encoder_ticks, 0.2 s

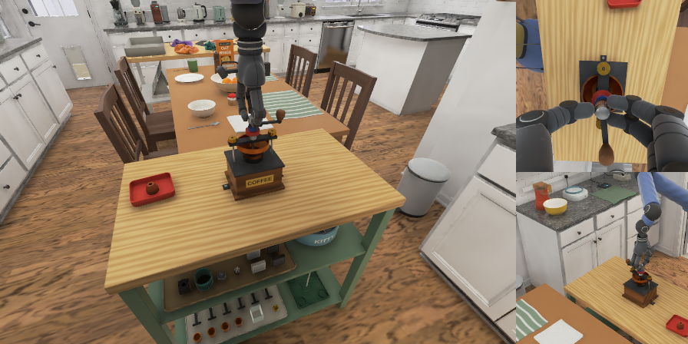R joints 128 18 -114 95 -76 35 149, 760 -16 224, 0 0 -100, 97 26 -1, 18, tips 0 -23 158, 15 17 160, -15 18 160. Torso joints 497. Base. Head -3 38. Camera 142 -7 526, 79 -3 -62, -4 -100 0
3510,2247,754,3133,1179,2449,3745,18,0,-23,158,15,17,160,-15,18,160,497,0,0,2048,2019,2479

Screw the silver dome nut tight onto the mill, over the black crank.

3510,2248,752,3134,1183,2449,3617,22,0,-25,158,15,19,160,-15,21,161,498,0,0,2048,2021,2479
